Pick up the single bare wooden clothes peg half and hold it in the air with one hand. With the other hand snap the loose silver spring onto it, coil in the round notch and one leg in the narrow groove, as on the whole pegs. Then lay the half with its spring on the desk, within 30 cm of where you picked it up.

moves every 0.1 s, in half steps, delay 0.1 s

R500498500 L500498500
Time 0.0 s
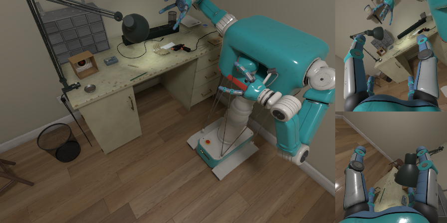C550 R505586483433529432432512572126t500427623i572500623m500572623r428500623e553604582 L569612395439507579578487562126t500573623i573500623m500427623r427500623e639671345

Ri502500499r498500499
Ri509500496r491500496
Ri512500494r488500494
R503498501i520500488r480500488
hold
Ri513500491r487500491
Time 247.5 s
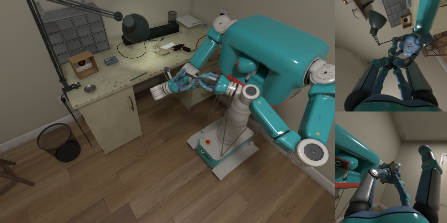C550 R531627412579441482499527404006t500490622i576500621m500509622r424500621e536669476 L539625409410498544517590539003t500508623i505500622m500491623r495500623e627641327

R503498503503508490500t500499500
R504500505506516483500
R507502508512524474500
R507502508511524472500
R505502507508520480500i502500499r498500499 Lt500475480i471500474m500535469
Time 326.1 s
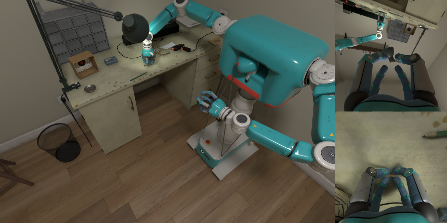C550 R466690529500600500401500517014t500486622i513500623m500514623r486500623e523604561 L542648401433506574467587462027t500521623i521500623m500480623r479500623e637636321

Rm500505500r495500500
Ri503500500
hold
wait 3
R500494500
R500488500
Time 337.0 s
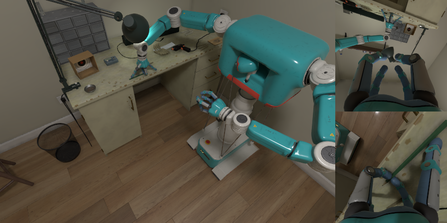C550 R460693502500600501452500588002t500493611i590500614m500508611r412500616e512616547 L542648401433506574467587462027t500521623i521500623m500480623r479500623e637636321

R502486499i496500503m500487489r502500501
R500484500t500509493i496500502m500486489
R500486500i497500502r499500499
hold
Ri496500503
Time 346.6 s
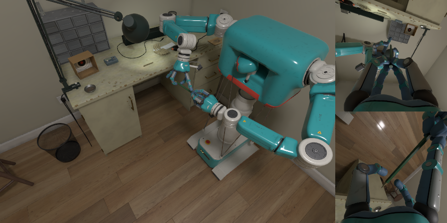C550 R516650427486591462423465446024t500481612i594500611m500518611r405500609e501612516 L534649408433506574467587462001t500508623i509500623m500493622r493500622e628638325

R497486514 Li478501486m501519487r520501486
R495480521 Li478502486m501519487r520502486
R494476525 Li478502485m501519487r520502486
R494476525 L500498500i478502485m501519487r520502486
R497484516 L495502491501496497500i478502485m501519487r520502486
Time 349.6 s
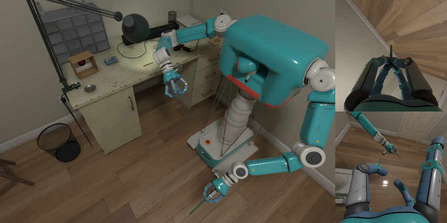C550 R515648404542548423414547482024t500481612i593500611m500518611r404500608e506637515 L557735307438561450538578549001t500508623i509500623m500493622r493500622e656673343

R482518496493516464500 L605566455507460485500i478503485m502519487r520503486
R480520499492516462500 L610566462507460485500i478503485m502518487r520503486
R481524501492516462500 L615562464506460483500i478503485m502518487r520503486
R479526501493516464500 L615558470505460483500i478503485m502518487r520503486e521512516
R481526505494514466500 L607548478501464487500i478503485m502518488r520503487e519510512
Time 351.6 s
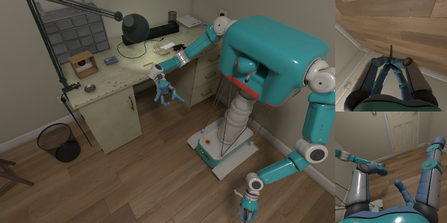C550 R506659404540517410447585492024t500481612i593500611m500519611r404500608e527670508 L604760293487573433520568571001t500507622i508500623m500492622r493500622e666679351

Re545534449 Lt501485490i478503485m502519487r520503487
Re546530445 Lt501485490i478503485m502519487r520503486
R501498502e542522446 Lt501485490i478503485m502519487r520503486
Re524512468 Lt501485490i478503485m502519487r520503486
Lt501485490i478503485m502519487r520503486
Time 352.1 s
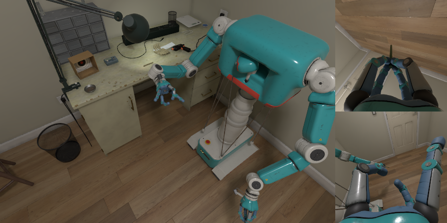C550 R506659404541517410447585492024t500481612i593500611m500519611r404500608e536676496 L604760293487573433520568571001t500507622i508500623m500492622r493500623e666679351

Lt501485490i478503485m502519487r520503486
Lt501485490i478503485m502519487r520503486
Lt501485490i478503485m502519487r520503486
R500498500 Lt501485490i478503485m502519487r520503486
R500504500 L501504502t501485490i478503485m502519487r520503486e498510507
R501512502e498514505 L503512501t501485490i478503485m502519487r520503486e500522513
R501520502e496524508 L503520501t501485490i478503485m502519487r520503486e500532513
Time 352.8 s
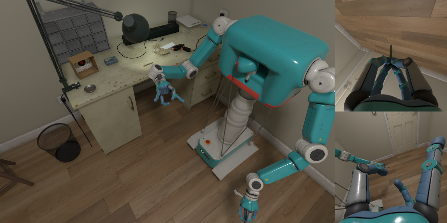C550 R506660404541517410447585492024t500481612i593500611m500518611r404500608e537678495 L604761293487573433520568571001t500507622i508500623m500492622r493500623e666681352

R502526499e496530506 L500526500t501485490i478503485m502519487r520503486e500538511
R502532499e495538504 L500532500t501485490i478503485m502519487r520503486e500544511
R500538500e498544505 L503540501t501485490i478503485m502519487r520503486e500548511
R501546502e498546505 L501546502t501485490i478503485m502519487r520503486e494550513
R503548501e498546507 L501548502t501485490i478503485m502519487r520503486e492550514
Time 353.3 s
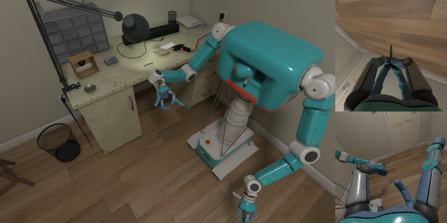C550 R506669404540517410447585492024t500481612i593500611m500519611r404500608e536686496 L604770293488573433520568571001t500507622i508500623m500492622r493500623e666690355

R503546501e498546505 L503546501500500500500t501485490i478503485m502519487r520503486e495548510
R500538500e497544503 L503538501t501485490i478503485m502519487r520503486e500546506
R500536500e494542502 L501536502t501485490i478503485m502519487r520503486e500546506
R500538500e497544503 L500538500t501485490i478503485m502519487r520503486e500546504
R500538500e497546503 L502538499t501485490i478503485m502519487r520503486e500546504
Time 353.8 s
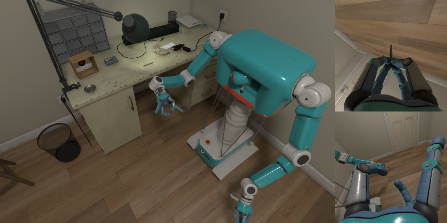C550 R506683404540517410447585492024t500481612i593500611m500519611r404500608e535701498 L605784293488573433520568571001t500507622i508500623m500492622r493500623e665706358

R502536499e495544504 L500536500500500500500t501485490i478503485m502519487r520503486e501546504
R503538501500500500500e495544504 L501538502t501485490i478503485m502519487r520503486e500546506
R501538502e497544503 L501538502t501485490i478503485m502519487r520503486e500546504
R501538502e497544503 L503538501t501485490i478503485m502519487r520503486e500544504
R500536500e497542503 L502538499t501485490i478503485m502519487r520503486e500544504
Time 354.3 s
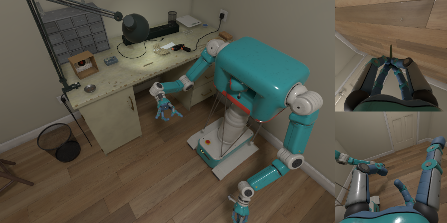C550 R506694404540517410447585492024t500481612i593500611m500519611r404500608e534713499 L605795293488574433520568571001t500507622i508500623m500492622r493500623e666719359

R502536499e495544504 L501536502t501485490i478503485m502519487r520503486e500544504
R502538499e495544504 L500536500500500500500t501485490i478503485m502519487r520503486e500544504
R501536502502500499500e495544504 L502536499t501485490i478503485m502519487r520503486e500544504
R501534502e494544502 L500534500t501485490i478503485m502519486r520503486e501544504
R501538502e495544504 L501536502t501485490i478503485m502520486r520503486e500544504
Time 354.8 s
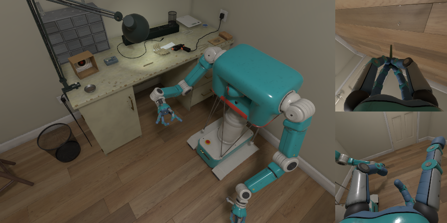C550 R506705404540518410448585493024t500481612i593500611m500519611r404500608e532725499 L605806293488574434520567571001t500507622i508500623m500492622r493500623e666731360

R500538500e495544504 L503540501t501485490i478503485m502519487r520503486e498544505
R502536499e495544504 L500536500500500500500t501485490i478503485m502519487r520503486e500544504
R502538499e495546504 L500536500t501485490i478503485m502519487r520503486e500544504
R501540502e495546504 L501538502t501485490i478503485m502519487r520503486e498546505
R501536502e495544504 L500536500t501485490i478503485m502519487r520503486e500544506
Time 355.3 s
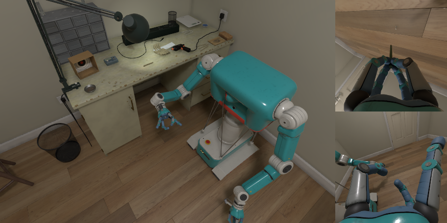C550 R506717404540518410448585493024t500481612i593500611m500519611r404500608e531737501 L605818294488574434520567571001t500507622i508500623m500492622r493500623e666743361

R501534502e493544505 L500536500t501485490i478503485m502519487r520503486e498544505
R500534500e493544505 L502536499t501485490i478503485m502519487r520503486e498544505
R502538499e495544504 L500538500t501485490i478503485m502519487r520503486e498544507
R502536499e493544505 L500536500t501485490i478503485m502519487r520503486e498544505
R501536502e493544505 L500534500t501485490i478503485m502519487r520503486e498544507
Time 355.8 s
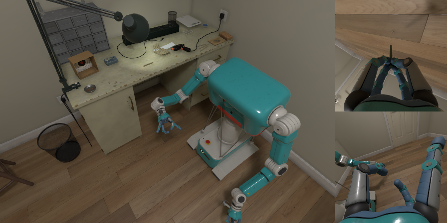C550 R506728404540518410448585493024t500481612i593500611m500519611r404500608e529749502 L605829293488574434520567571001t500507622i508500623m500492622r493500623e666755363

R501536502e494544507 L500536500t501485490i478503485m502519487r520503486e496544508
R500534500e492542507 L499534498t501485490i478503485m502519487r520503486e496544508
R502534499e491542505 L499534498t501485490i478503485m502519487r520503486e496544508
R502532499498500501500e490542508 L498532501t501485490i478503485m502519487r520503486e495544510
R501528502e488540507 L498528501498500501500t501485490i478503485m502519487r520503486e498544511
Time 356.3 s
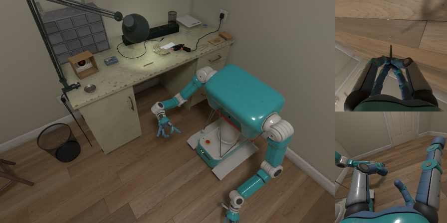C550 R506738404540518410447585493024t500481612i593500611m500519611r404500608e526761503 L605839293488574434520567571001t500507622i508500623m500492622r493500623e665767365

R501522502e485538506 L499522498t501485490i478503485m502519487r520503486e500542511
R500512500e487524505 L499514498t501485490i478503485m502519487r520503486e498530511
R502504499e491510505 L497506499t501485490i478503485m502519487r520503486e493518511
Re496500506 Lt501485490i478503485m502519487r520503486e493506509
R501500502 L500500500t501485490i478503485m502519487r520503486
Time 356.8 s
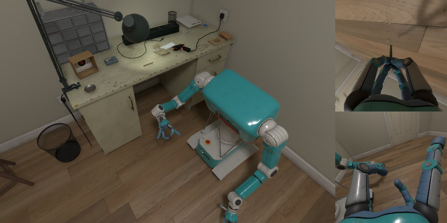C550 R506742404540517410447585492024t500481612i593500611m500518611r404500608e523766504 L604844293488573433520568571001t500507622i508500623m500492622r493500623e664774368

Lt501485490i478503485m502519487r520503486
Lt501485490i478503485m502519487r520503486
Lt501485490i478503485m502519487r520503486
Lt501485490i478503485m502519487r520503486
Lt501485490i478503485m502519487r520503486
Lt501485490i478503485m502519487r520503486
Lt501485490i478503485m502519487r520503486
Lt501485490i478503485m502519487r520503486
Lt501485490i478503485m502519487r520503486
L500498500499496503500t501485490i478503485m502519487r520503486
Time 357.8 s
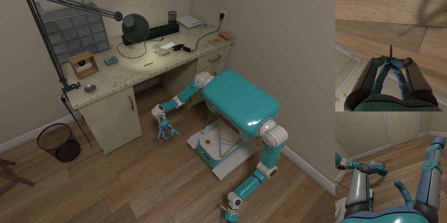C550 R506743404540517410447585493024t500481612i593500611m500519611r404500608e523766505 L604844293488573433520568571001t500507622i508500623m500492622r493500623e664774368

L494500496500484513500t501485490i478503485m502519487r520503486
L486502492504466522500t501485490i478503485m502519487r520503485
L479506484505448532500t501485490i478503485m502519487r520503485
L473506480506434540500t501485490i478503485m502519487r520503486
L471506474507424547500t501485490i478503485m502519487r520503486
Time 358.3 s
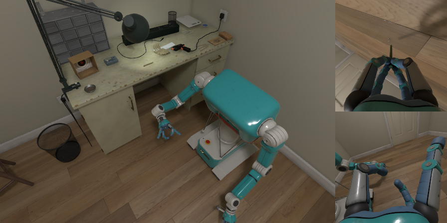C550 R506743404540517410447585493024t500481612i593500611m500519611r404500608e523766505 L601845290494574433484566573001t500507622i508500623m500492622r493500622e650777372

L472504470507422548500t501485490i478503485m502519487r520503486
L473502467507422548500t501485490i478503485m502519487r520503486e419492477
L477500466507422547500t501485490i478503485m502519487r520503486e428486467
L481500466506426545500t501485490i478503485m502519487r520503486
L484498468504436541500t501485490i478503485m502519487r520503486
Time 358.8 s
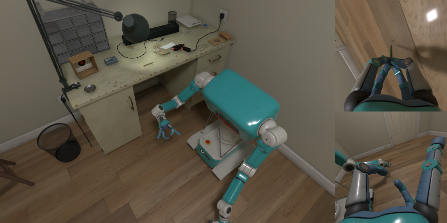C550 R506743404540517410447585493024t500481612i593500611m500519611r404500608e523766505 L594847281507579439415537538001t500507622i508500623m500492622r493500622e628774366

L489496476505452530500t501485490i478503485m502519487r520503486
L494496483502468518500t501485490i478503485m502519487r520503486
L499498492501484508500t501485490i478503485m502519487r520503486
L501496497t501485490i478503485m502519487r520503486
Lt501485490i478503485m502519487r520503486
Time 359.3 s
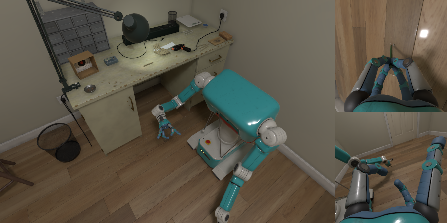C550 R506743404540517410447585493024t500481612i593500611m500519611r404500608e523766505 L592847276510583444402517508001t500507622i508500623m500492622r493500622e622772361

Lt501485490i478503485m502519487r520503486
Lt501485490i478503485m502519487r520503486
Lt501485490i478503485m502519487r520503486
L502500499t501485490i478503485m502519487r520503486
L502508495t501485490i478503485m502519487r520504486
L503512490t501485490i478503485m503519487r520504486
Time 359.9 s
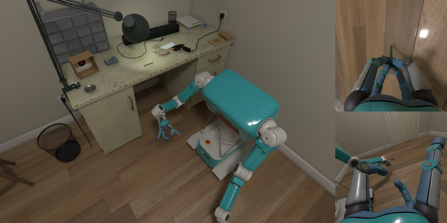C550 R506743404540517410447585493024t500481612i593500611m500519611r404500608e523766505 L592847276510583445402518508001t500507622i508500623m500492622r493500622e623772361

L502512493t501485490i478503485m503519487r520504487
L501510497501500502500t501485490i478503485m503519487r520504487
L500506500t501485490i478503485m503519487r520504487
L501504502t501485490i478503485m503519487r520504486
L500502500t501485490i478503485m503519487r520504486
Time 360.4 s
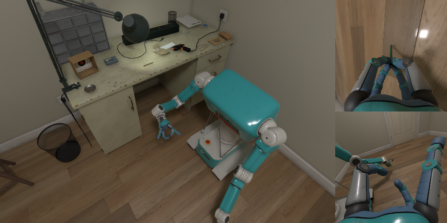C550 R506743404540517410447585493024t500481612i593500611m500519611r404500608e523766505 L592851275510583445402517508001t500507622i508500623m500492622r493500622e622771358

L500500500t501485490i478503485m503519487r520504486
Lt501485490i478503485m503519487r520504486
Lt501485490i478503485m503519487r520504486
Lt501485490i478503485m503519487r520504486
Lt501485490i478503485m503519487r520504486
L500498500t501485490i478503485m503519487r520504486
Lt501485490i478503485m503519487r520504486
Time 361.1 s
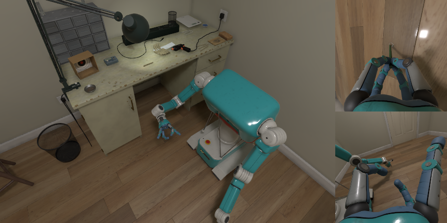C550 R506743404540517410447585493024t500481612i593500611m500519611r404500608e523766505 L592851275510583445402517508001t500507622i508500623m500492622r493500622e622770357

Lt501485490i478504485m503519487r520504486
Lt501485490i478504485m503519487r520504486
Lt501485490i478504485m503519487r520504486
Lt501485490i478504485m503519487r520504486
Lt501485490i478504485m503519487r520504486
L500498500t501485490i478504485m503519487r520504486
Lt501485490i478504485m503519487r520504486
Lt501485490i478504485m503519487r520504486
Lt501485490i478504485m503519487r520504486
L499496503t501485490i478504485m503519487r520504486
L496496506t501485490i478504485m503519487r520504486
L494498513t501485490i478504485m503519487r520504486
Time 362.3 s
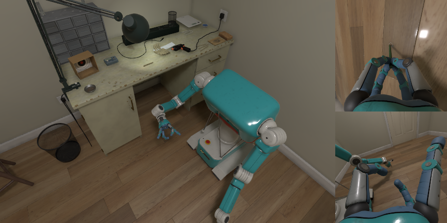C550 R506743404540517410447585493024t500481612i593500611m500519611r404500608e523766505 L592851275510583445402517508001t500507622i508500623m500492622r493500622e621770357

L491498521499500503500t501485490i478504485m503519487r520504486
L487498528499502503500t501485490i478504485m503519487r520504486
L485496533499502503500t501485490i478504485m503519487r520504486
L483496536500502504500t501485490i478504485m503519487r520504486
L482496537t501485490i478504485m503519487r520504486
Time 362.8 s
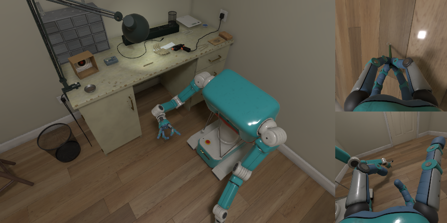C550 R506743404540517410447585493024t500481612i593500611m500519611r404500608e523766505 L588851282508582444402515509001t500507622i508500623m500492622r493500622e622773365

L482498537501502502500t501485490i478504485m503519487r520504486
L482498537499502503500t501485490i478504485m503519487r520504486
L482498537500502504500t501485490i478504485m503519487r520504486
L483496536t501485490i478504485m503519487r520504486
L483496536499502503500t501485490i478504485m503519487r520504486
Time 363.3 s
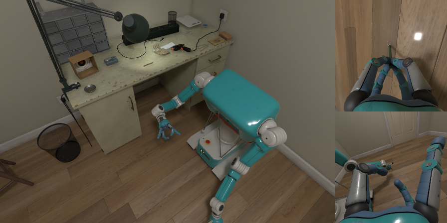C550 R506743404540517410447585493024t500481612i593500611m500519611r404500608e523766505 L583851292504583444401512511001t500507622i508500623m500492622r493500622e621774374

L482498537499504503500t501485490i478504485m503519487r520504486
L483498534500502504500t501485490i478504485m503519487r520504486
L487498528501502504500t501485490i478504485m503519487r520504486
L491496521t501485490i478504485m503519487r520504486
L495496515t501485490i478504485m503519487r520504486
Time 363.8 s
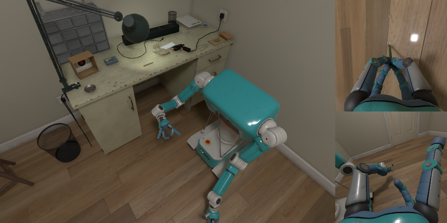C550 R506743404540517410447585493024t500481612i593500611m500519611r404500608e523766505 L579851301500583444401509513001t500507622i508500623m500492622r493500622e621774381

L496498508t501485490i478504485m503519487r520504486
Lt501485490i478504485m503519487r520504486
Lt501485490i478504485m502519487r520504486
Lt501485490i478504485m502519487r520504486
Lt501485490i478504485m502519487r520504486
Lt501485490i478504485m502519487r520504486
Lt501485490i478504485m502519487r520504486
L500496504t501485490i478504485m502519487r520504486
L496496508499502503500t501485490i478504485m502519487r520504486
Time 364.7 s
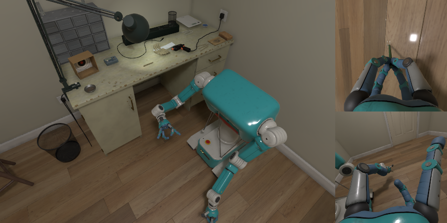C550 R506743404540517410447585493024t500481612i593500611m500519611r404500608e523766505 L578851303500583444401509513001t500507622i508500623m500492622r493500622e621774382

L493496515500504506500t501485490i478504485m502519487r520504486
L491496522502504506500t501485490i478504485m502519487r520504486
L488496530503504508500t501485490i478504485m502519487r520504486e515504518
L485496533502506510500t501485490i478504485m502519487r520504486e525506516
L483496536502506510500t501485490i478504485m502519487r520504486e529506515
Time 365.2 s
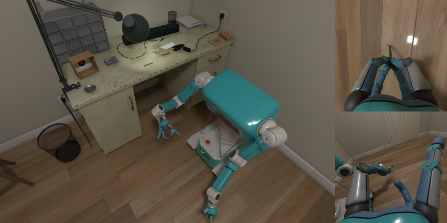C550 R506743404540517410447585493024t500481612i593500611m500519611r404500608e523766505 L576851309494583445401504517001t500507622i508500623m500492622r493500622e625775386

L482496539503506509500t501485490i478504485m502519487r520504486e528506513
L482496539503508509500t501485490i478504485m502519487r520504486e529506510
L482496539504508511500t501485490i478504485m502519487r520504486e529504509
L482496537502506512500t501485490i478504485m502519487r520504486e527504505
L482498537502506510500t501485490i478504485m502519487r520504486e525504504
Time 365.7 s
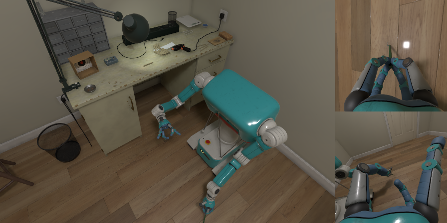C550 R506743404540517410447585493024t500481612i593500611m500519611r404500608e523766505 L571851318483584448403495523001t500507622i508500623m500492622r493500622e631776389

L482498539503506509500t501485490i478504485m502519487r520504486e519502506
L480498539503506509500t501485490i478504485m502519487r520504486e517502506
L480498537503508509500t501485490i478504485m502519487r520504486e514502508
L482498537503508509500t501485490i478504485m502519487r520504486e513500506
L482496537505506509500t501485490i478504485m502519487r520504486e512500504
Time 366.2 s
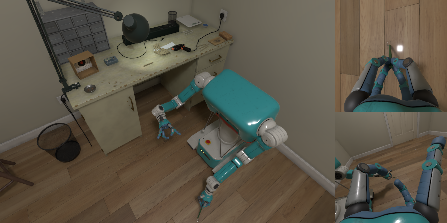C550 R506743404540517410447585493024t500481612i593500611m500519611r404500608e523766505 L565851330472583452406485529001t500507622i508500623m500492622r493500622e637777391

L481498535505506509500t501485490i478504485m502519487r520504486
L481500535505506509500t501485490i478504485m502519487r520504486e508500505
L480498537505506509500t501485490i478504485m502519487r520504486e507500502
L481498535505506507500t501485490i478504485m502519487r520504486
L481498535507506508500t501485490i478504485m502519487r520504486
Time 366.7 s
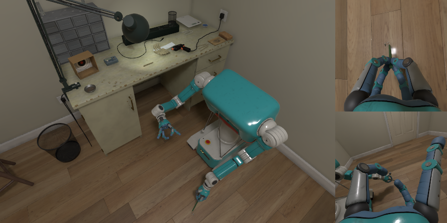C550 R506743404540517410447585493024t500481612i593500611m500519611r404500608e523766505 L560851339464583457408477533001t500507622i508500623m500492622r493500622e639777392

L481498535507506508500t501485490i478504485m502519487r520504486e504500500
L483496534507506506500t501485490i478504485m502519487r520504486e508502497
L483498534507506506500t501485490i478504485m502519487r520504486e504500500
L482498537507508506500t501485490i478504485m502519487r520504486
L482498537507508506500t501485490i478504485m502519487r520504486
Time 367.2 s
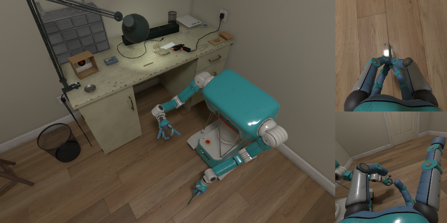C550 R506743404540517410447585493024t500481612i593500611m500519611r404500608e523766505 L554851350455582465413468537001t500507622i508500623m500492622r493500622e640776393

L482498537507506506500t501485490i478504485m502519487r520504486e502500499
L483498536507506506500t501485490i478504485m502519487r520504486e504502494
L483498536508506505500t501485490i478504485m502519487r520504486
L485498535508506505500t501485490i478504485m502519487r520504486
L487496528507506506500t501485490i478504485m502519487r520504486
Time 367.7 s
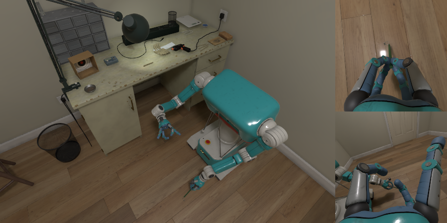C550 R506743404540517410447585493024t500481612i593500611m500519611r404500608e523766505 L550852361449582474417461540001t500507622i508500623m500492622r493500622e640776394

L493498522t501485490i478504485m502519487r520504486
L495498515503502501500t501485490i478504485m502519487r520504486
L495496510503502501500t501485490i478504485m502519487r520504486
Lt501485490i478504485m502519487r520504486
L500498500t501485490i478504485m502519487r520504486
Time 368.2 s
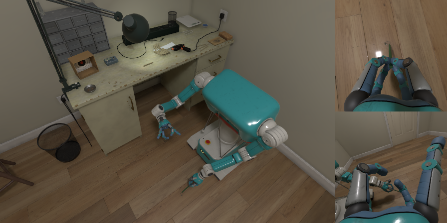C550 R506743404540517410447585493024t500481612i593500611m500519611r404500608e523766505 L548852365447582478419458540001t500507622i508500623m500492622r493500622e640776394

Lt501485490i478504485m502519487r520504486
Lt501485490i478504485m502519487r520504486
Lt501485490i478504485m502519487r520504486
Lt501485490i478504485m502519487r520504486
L499498503t501485490i478504485m502519487r520504486
L498498507503500501500t501485490i478504485m502519487r520504486
L496498512503502501500t501485490i478504485m502519487r520504486
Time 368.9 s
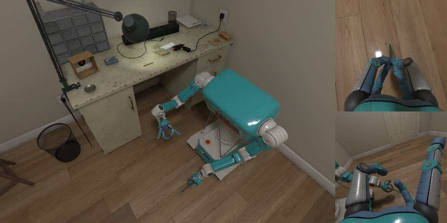C550 R506743404540517410447585493024t500481612i593500611m500519611r404500608e523766505 L548852366446582478419458541001t500507622i508500623m500492622r493500622e640776394

L494498519503504503500t501485490i478504485m502519487r520504486e503502490
L491496527506504504500t501485490i478504485m502519487r520504486e505502490
L492498531506504504500t501485490i478504485m502519487r520504486
L492498535506506504500t501485490i478504485m502519487r520504486
L492498537508506504500t501485490i478504485m502519487r520504486
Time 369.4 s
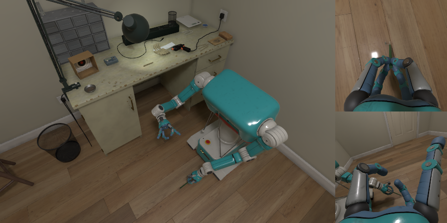C550 R506743404540517410447585493024t500481612i593500611m500519611r404500608e523766505 L546852374443581485422453542001t500507622i508500623m500492622r493500622e640776394

L492498537508506504500t501485490i478504485m502519487r520504486
L494498536507506502500t501485490i478504485m502519487r520504486
L496498536507506502500t501485490i478504485m502519487r520504486e502500493
L496498536507506502500t501485490i478504485m502519487r520504486e503502490
L498498535507506502500t501485490i478504485m502519487r520504486e502502495
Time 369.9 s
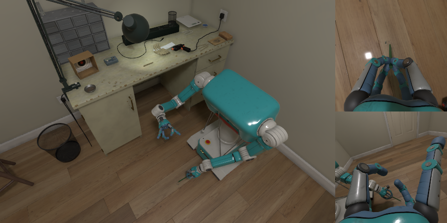C550 R506743404540517410447585493024t500481612i593500611m500519611r404500608e523766505 L544852384441580493425449543001t500507622i508500623m500492622r493500622e640776394

L498498535509506501500t501485490i478504485m502519487r520504486
L500498534509504501500t501485490i478504485m502519487r520504486
L502498533507506502500t501485490i478504485m502519487r520504486
L502498535508506499500t501485490i478504485m502519487r520504486
L504496533508506499500t501485490i478504485m502519487r520504486
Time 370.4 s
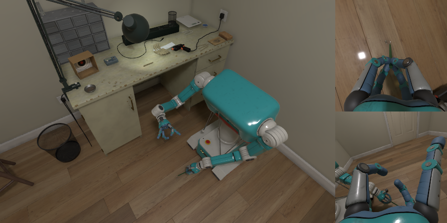C550 R506743404540517410447585493024t500481612i593500611m500519611r404500608e523766505 L544853394441580503428445542001t500507622i508500623m500492622r493500622e641776395

L505496532508506499500t501485490i478504485m502519487r521504486
L507496531509506497500t501485490i478504485m502519487r520504486
L507496531509506497500t501485490i478504485m502519487r520504486
L509496531508508497500t501485490i478504485m502519487r520504486
L511496530509508495500t501485490i478504485m502519487r520504486
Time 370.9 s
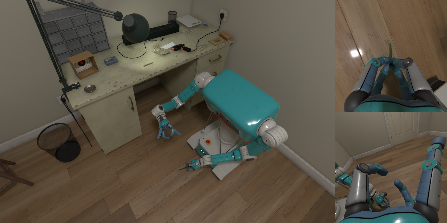C550 R506743404540517410447585493024t500481612i593500611m500519611r404500608e523766505 L546852403443581513429444542001t500507622i508500623m500492622r493500622e642776395

L513496529509506495500t501485490i478504485m502519487r521504486
L512496527509506495500t501485490i478504485m502519487r521504486
L512496527509508495500t501485490i478504485m502519487r521504486
L512496527509508495500t501485490i478504485m502519487r521504486
L514496527509508497500t501485490i478504485m502519487r521504485
